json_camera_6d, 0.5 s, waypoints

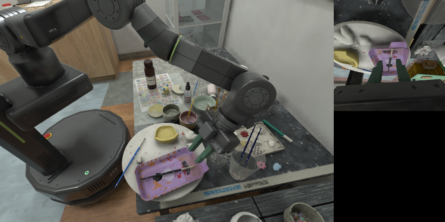R 85 123 464, -46 74 50, 38 67 -64, 29. Camera 548, -7 -70 -71
{"arm": {"position": [0.085, 0.123, 0.464], "rotation": [0.805, 0.104, 0.585, 0.379, 0.668, -0.641], "gripper": 0.029}}

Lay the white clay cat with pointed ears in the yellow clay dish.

{"arm": {"position": [0.082, 0.099, 0.482], "rotation": [0.580, -0.378, 0.722, 0.793, 0.466, -0.393], "gripper": 0.039}}
